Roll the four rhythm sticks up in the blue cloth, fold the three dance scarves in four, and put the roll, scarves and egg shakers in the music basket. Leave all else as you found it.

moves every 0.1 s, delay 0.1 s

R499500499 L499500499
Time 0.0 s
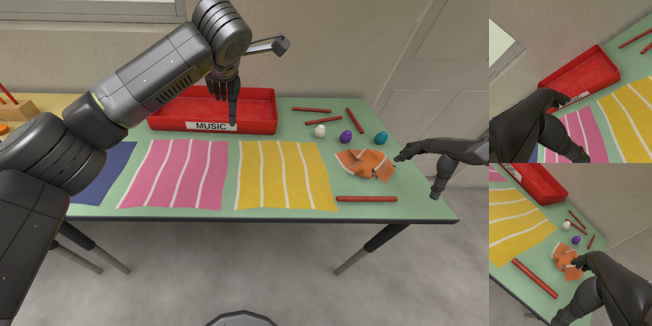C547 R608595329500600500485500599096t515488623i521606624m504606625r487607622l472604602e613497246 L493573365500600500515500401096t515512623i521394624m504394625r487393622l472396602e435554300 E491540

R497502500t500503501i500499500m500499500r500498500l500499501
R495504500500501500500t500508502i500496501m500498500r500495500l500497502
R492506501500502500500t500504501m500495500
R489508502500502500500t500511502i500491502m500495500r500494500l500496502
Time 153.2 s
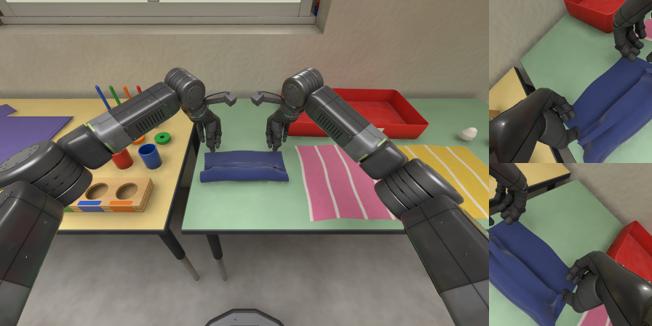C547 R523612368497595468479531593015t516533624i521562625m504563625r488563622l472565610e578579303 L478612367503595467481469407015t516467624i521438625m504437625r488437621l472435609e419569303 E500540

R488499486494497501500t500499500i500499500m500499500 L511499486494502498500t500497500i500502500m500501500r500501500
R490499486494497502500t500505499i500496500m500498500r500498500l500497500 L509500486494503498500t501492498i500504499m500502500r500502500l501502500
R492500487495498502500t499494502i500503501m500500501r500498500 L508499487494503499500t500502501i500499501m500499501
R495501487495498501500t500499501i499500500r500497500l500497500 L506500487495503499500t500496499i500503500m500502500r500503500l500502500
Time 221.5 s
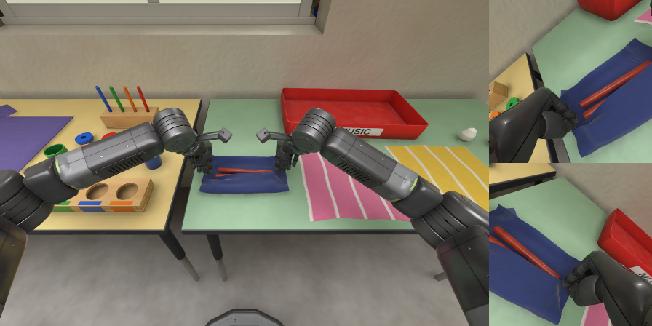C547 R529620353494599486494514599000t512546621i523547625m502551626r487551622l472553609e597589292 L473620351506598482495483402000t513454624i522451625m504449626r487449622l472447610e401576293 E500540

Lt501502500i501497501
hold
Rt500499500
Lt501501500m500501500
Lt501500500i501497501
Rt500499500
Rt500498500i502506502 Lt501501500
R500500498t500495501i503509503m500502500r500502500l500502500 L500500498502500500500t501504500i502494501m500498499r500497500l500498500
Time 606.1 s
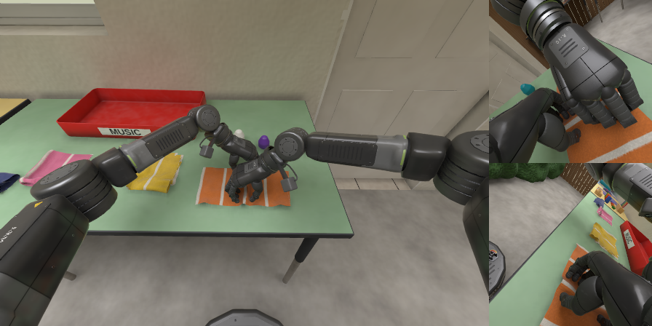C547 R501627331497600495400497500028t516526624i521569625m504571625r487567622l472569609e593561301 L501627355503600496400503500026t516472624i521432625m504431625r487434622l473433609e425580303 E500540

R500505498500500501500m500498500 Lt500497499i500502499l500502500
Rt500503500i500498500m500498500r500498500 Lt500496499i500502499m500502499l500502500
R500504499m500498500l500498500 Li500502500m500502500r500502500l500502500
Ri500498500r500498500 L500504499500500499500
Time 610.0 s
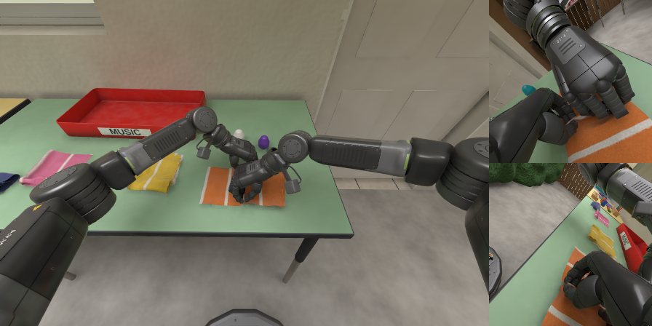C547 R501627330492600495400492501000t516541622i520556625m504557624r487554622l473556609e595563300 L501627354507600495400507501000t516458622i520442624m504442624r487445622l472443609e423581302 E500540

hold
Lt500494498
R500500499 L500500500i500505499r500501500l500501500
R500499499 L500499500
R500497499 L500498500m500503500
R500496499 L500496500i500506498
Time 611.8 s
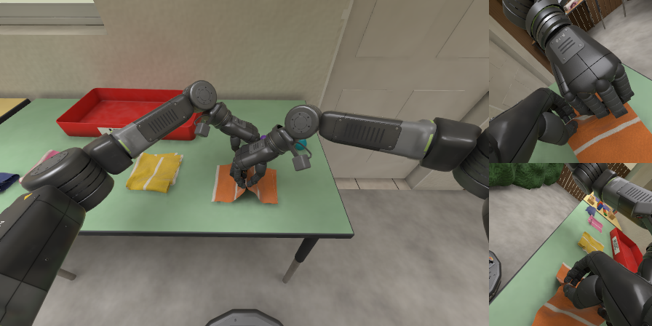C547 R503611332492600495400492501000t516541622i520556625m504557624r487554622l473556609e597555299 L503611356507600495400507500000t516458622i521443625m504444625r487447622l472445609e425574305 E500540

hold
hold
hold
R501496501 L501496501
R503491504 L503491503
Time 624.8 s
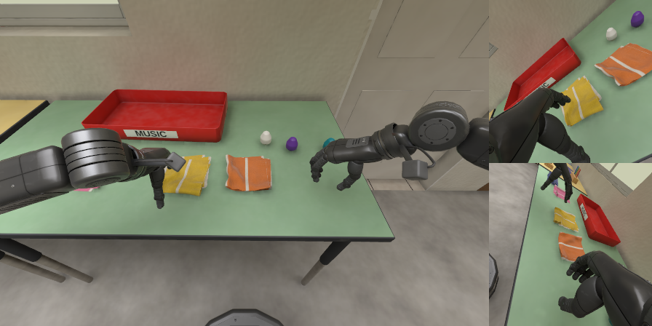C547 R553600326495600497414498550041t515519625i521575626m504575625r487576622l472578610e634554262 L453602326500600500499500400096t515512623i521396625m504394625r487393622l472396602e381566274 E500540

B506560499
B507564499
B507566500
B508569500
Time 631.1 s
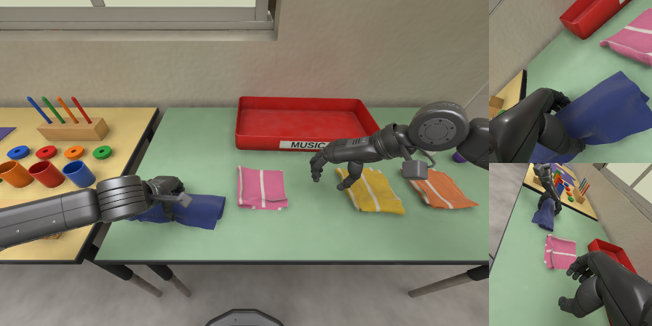C547 R553600326496600497414498550041t515519625i521575626m504575625r487576622l472578610e632554262 L452627325500600500496500400067t515488626i521409627m504404625r488405622l472404607e378576269 E500540

Lt501488498i500510499m500508500r500508500l501507502
Lt500488498i500511499m500510500r500510500l500510502
Lt500491498m500509500r500510500l500509501
Lt500489498i500511499m500508500r500509500l500507500
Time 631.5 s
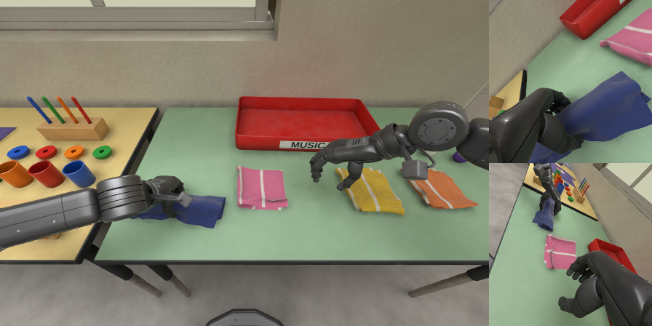C547 R553600326496600497414498550041t515519625i521575626m504575625r487576622l472578610e632554262 L452627325500600500496500400048t516480624i521418626m504415625r488415622l472415609e378576269 E500540

Lt500488497i500511499m500508499r500509500l500507500
Lt500487497i500511499m500507499r500508500l500507500
Lt500484496i500512499m500506499r500507500l500504500
Lt500483496i500511498m500505499r500506499
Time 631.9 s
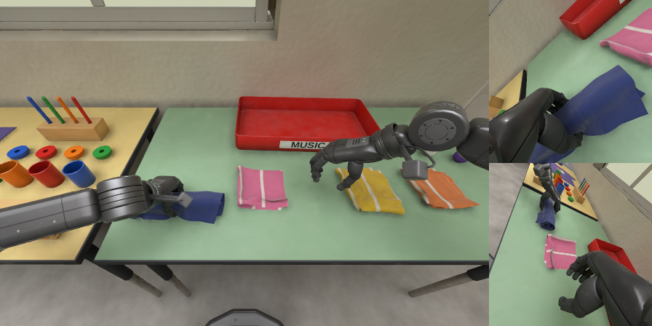C547 R553600326496600497414498550041t515519625i521575626m504575625r487576622l472578610e632554262 L452627325500600500496500400041t516478624i521423625m504423625r488423622l472420609e378576269 E500540

Lt500482496i500511499m500504500
Lm500503500r500504499
Lt500482496i500510499m500503500r500503500l500503500
Lt501486497i500509499m500504500r500504500
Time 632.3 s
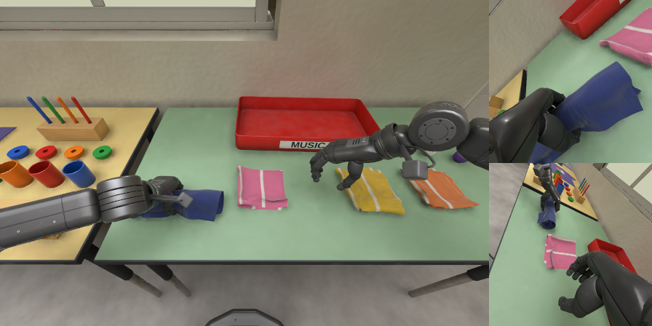C547 R553600326496600497414498550041t515519625i521575626m504575625r487576622l472578610e632554262 L452627325500600500496500400023t516467622i521431624m504428624r487427621l472421609e378576269 E500540

Lt500491498i500507499m500505500r500505500l500502500
Li499507499m500505500r500505500l500502500
Lt501491497i499508498m500504499r500505500l500502500
Lt501489497i499508499m500503500r500505500l500502500
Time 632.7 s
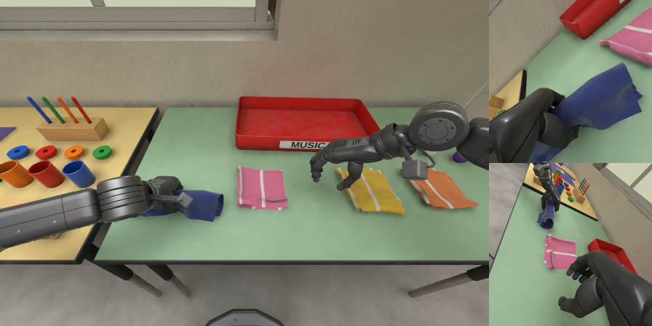C547 R553600326496600497414498550041t515519625i521575626m504575625r487576622l472578610e632554262 L452627325500600500496500400015t516464622i521434624m504433624r487432622l472424609e378576269 E500540

Lm500503500r500504500l500502500
Li500508498
Lt501490497i500509498m500503500r500504500l500502500
Lt500489496m500503499r500504500
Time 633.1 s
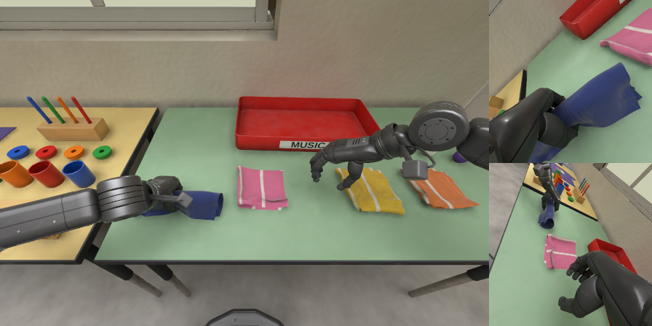C547 R553600326496600497414498550041t515519625i521575626m504575625r487576622l472578610e632554262 L452627325500600500496500400012t516463622i520435625m504435624r487434622l472426609e378576269 E500540

Li500510498m500503499r500504499l500502500
Lt500488496m500503499r500504499
hold
Li500510497l500501500
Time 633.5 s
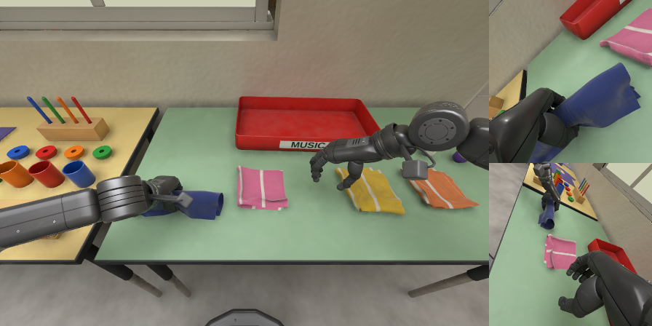C547 R553600326496600497414498550041t515519625i521575626m504575625r487576622l472578610e632554262 L452627325500600500496500400012t516463622i521436625m504436624r487437622l472428609e378576269 E500540

Lt501487495m500503499r501503499
Ll500501500
Lt501488496
Li500508498r500502500
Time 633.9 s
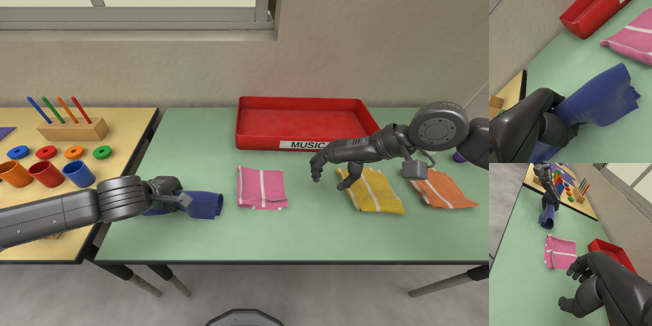C547 R553600326496600497414498550041t515519625i521575626m504575625r487576622l472578610e632554262 L452627325500600500496500400009t516462622i521438624m504438624r488438622l472428609e378576269 E500540

L500499499
L500497499
L500495500r500502499
L500494500i499508498m500502500e499494502
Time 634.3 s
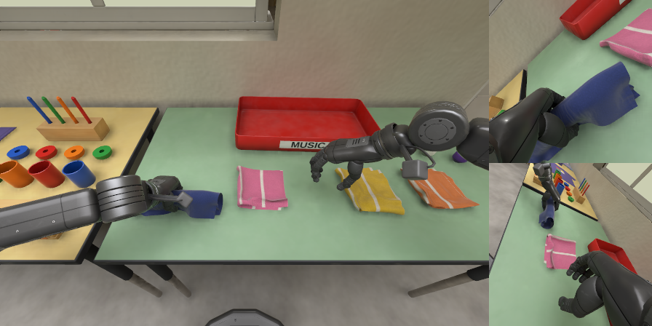C547 R553600326496600497414498550041t515519625i521575626m504575625r487576622l472578610e632554262 L452626325500600500496500400009t516462622i521438624m504438624r487438622l472428609e378576269 E500540

L500493500t501487495
L500492499r500502500
L500491499l500501500
L500489500r500502500
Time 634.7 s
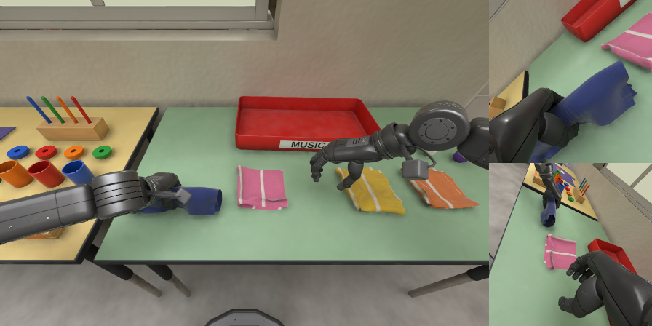C547 R553600325496600497414498550041t515519625i521575626m504575625r487576622l472578610e632554262 L452623325500600500496500400008t516462622i520438624m504439624r487439622l472428609e378574269 E500540

L500488500i500508498
L500486500
L500485499l500502500
L500487499t500488496
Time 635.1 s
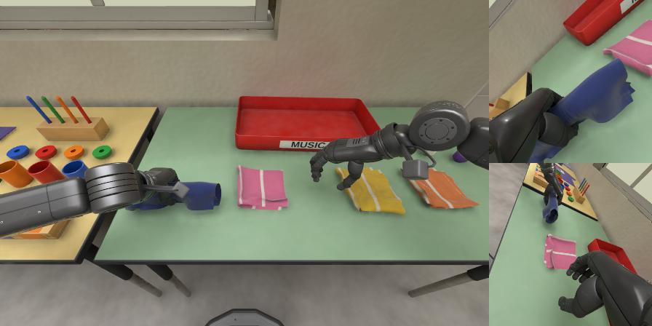C547 R553600325496600497414498550041t515519625i521575626m504575625r487576622l472578610e632554262 L452617325500600500496500400006t517461622i521440624m504439624r487440622l472428609e377572270 E500540

L500490500
L500494500i500507498r500502500
Lm500501499
hold
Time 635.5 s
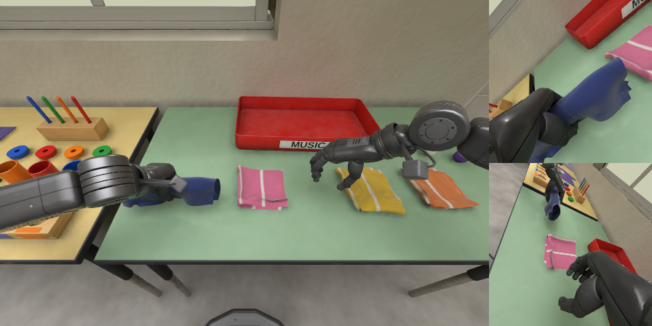C547 R553600325496600497414498550041t515519625i521575626m504575625r487576622l472578610e632554262 L452614325500600500496500400004t517459622i521440624m504440624r487440622l472429609e377571270 E500540

hold
Lm500501500
hold
hold
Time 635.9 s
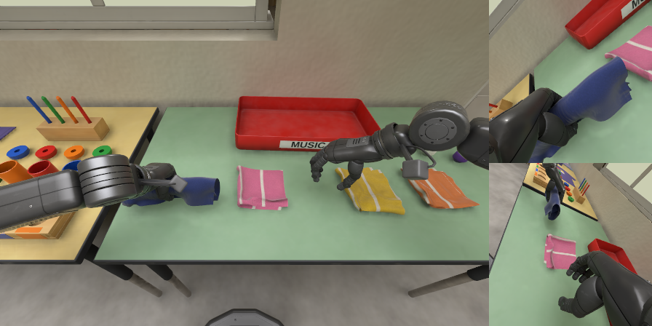C547 R553600325496600497414498550041t515519625i521575626m504575625r487576622l472578610e632554262 L452614325500600500496500400003t516459621i521441624m504440623r487440622l472429609e377571270 E500540

Lt501490496
Li500506498
hold
hold
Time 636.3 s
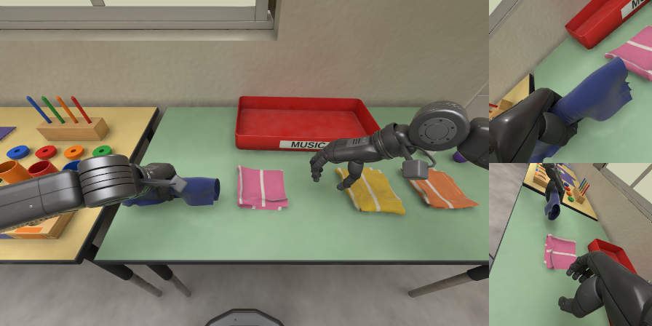C547 R553600325496600497414498550041t515519625i521575626m504575625r487576622l472578610e632554262 L452614325500600500496500400003t517458621i521441624m504440623r487440622l472429609e377571270 E500540

hold
hold
L502496503502500500500
L505490507503500500500
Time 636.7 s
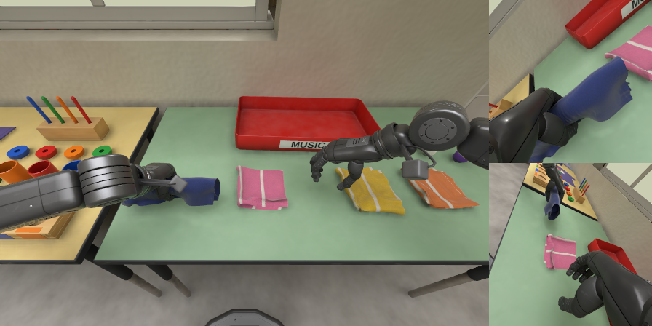C547 R553600325496600497414498550041t515519625i521575626m504575625r487576622l472578610e632554262 L452614325500600500496500400003t517458621i521441624m504440623r487441622l472429609e377571270 E500540

L508484512505500500500
L509480515506500500500
L510478516506500500500
L510477517506500500500
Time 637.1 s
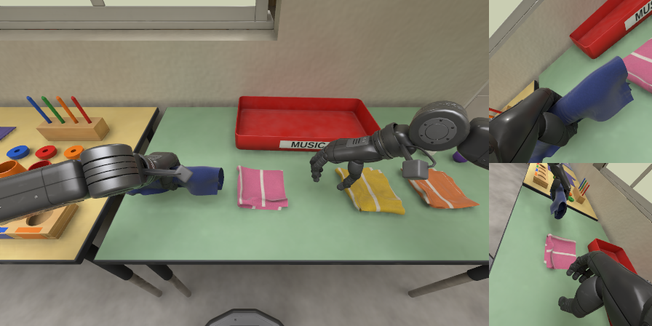C547 R553600325496600497414498550041t515519625i521575626m504575625r487576622l472578610e632553262 L456607330500600507495507400002t517458621i521441624m504441623r487441622l472429609e380570274 E500540

L510478517506500500500e508493513
L510479516507500499500e509492512
L509483512506500499500
L506488509504500500500
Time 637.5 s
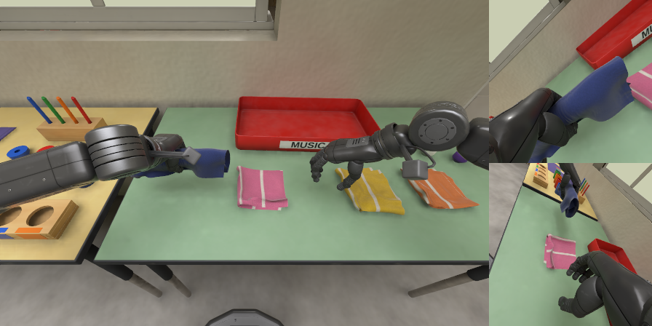C547 R553600326496600497414498550041t515519625i521575626m504575625r487576622l472578610e632554262 L460599337501599515496515401002t517458621i521441624m504441623r487441622l472429609e383568280 E500540

hold
hold
hold
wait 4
B500499500
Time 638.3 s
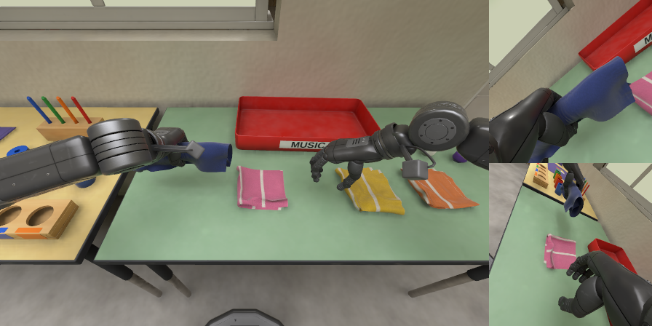C547 R553600326496600497414498550041t515519625i521575626m504575625r487576622l472578610e632554262 L461597339500598518495518402002t517458621i521441624m504441623r487441622l472429609e385567281 E500540

B501498500
B502496500
B502495500
B502495500
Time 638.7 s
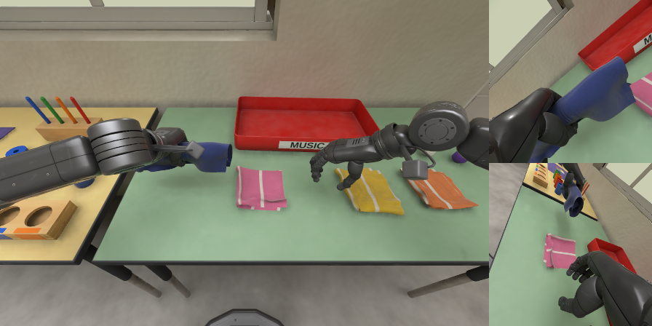C547 R553600326496600497414498550041t515519625i521575626m504575625r487576622l472578610e631554262 L461597339500598518495518402002t517458621i521441624m504441623r487441622l472429609e385567281 E500540

B503494500
B503493500
B503493500
B503492500
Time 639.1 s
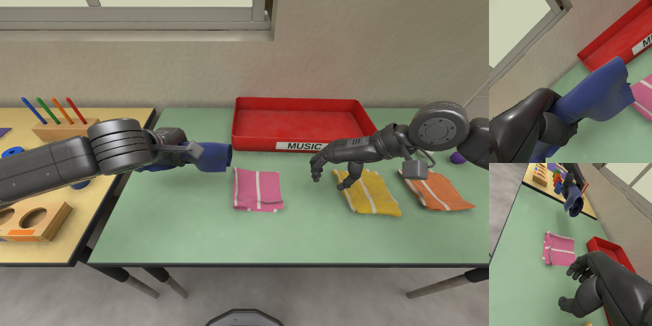C547 R553600325496600497414498550041t515519625i521575626m504575625r487576622l472578610e632554262 L461597339500598517495517402002t517458621i521441624m504441623r487441622l472429609e385567281 E500540

B504491500
B504491500
B504491500
B504491500
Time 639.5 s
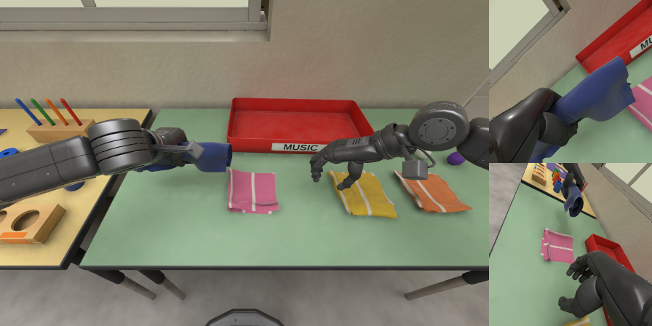C547 R553600325496600497414498550041t515519625i521575626m504575625r487576622l472578610e631554262 L461597339500598517495517402002t517458621i521441624m504441623r487441622l472429609e384567281 E500540

B504490500
B504490500
B504490501
B504490500
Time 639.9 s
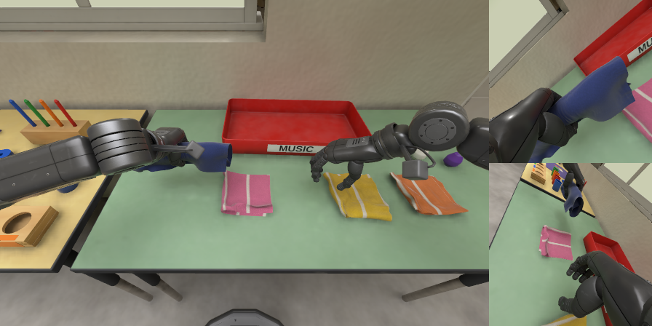C547 R553600326496600497414498550041t515519625i521575626m504575625r487576622l472578610e631554262 L461597339500598518495518402002t517458621i521441624m504441623r487441622l472429609e384567281 E500540

B504491500
B504491500
B504492500
B504492500
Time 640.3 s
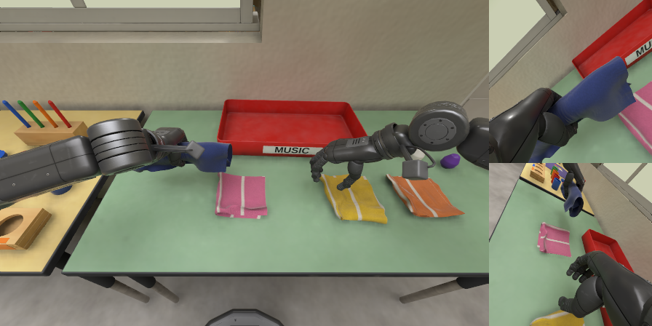C547 R553600326496600497414498550041t515519625i521575626m504575625r487576622l472578610e632554262 L461597339500598518495518402002t517458621i521441624m504441623r487441622l472429609e385567281 E500540

B503493500
B503494500
B502494500
B502495500
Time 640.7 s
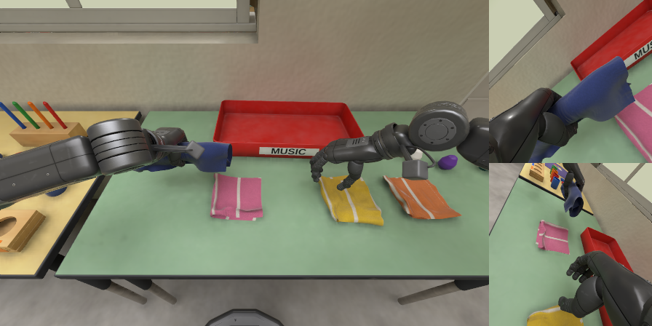C547 R553600326496600497414498550041t515519625i521575626m504575625r487576622l472578610e631554262 L461597339500598518495518402002t517458621i521441624m504441623r487441622l472429609e385567281 E500540

B502496500
B501497500
hold
hold
